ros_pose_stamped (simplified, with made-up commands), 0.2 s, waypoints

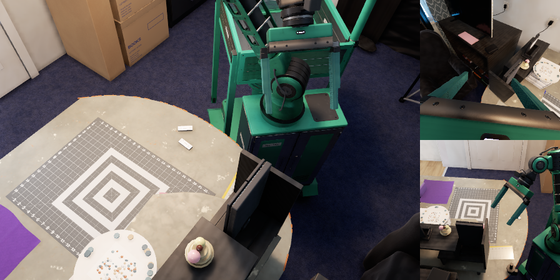R 657 -224 473, 73 -1 -69, -13 -98 -12, 128. Camera 1113 -505 1044, -56 10 -82, 14 99 2
pose: {position: {x: 0.6573, y: -0.2243, z: 0.4731}, orientation: {x: -0.914, y: 0.084, z: -0.395, w: 0.031}}
gripper: {position: 0.1280}

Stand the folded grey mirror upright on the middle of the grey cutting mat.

pose: {position: {x: 0.6742, y: -0.2438, z: 0.4670}, orientation: {x: -0.925, y: 0.144, z: -0.351, w: 0.010}}
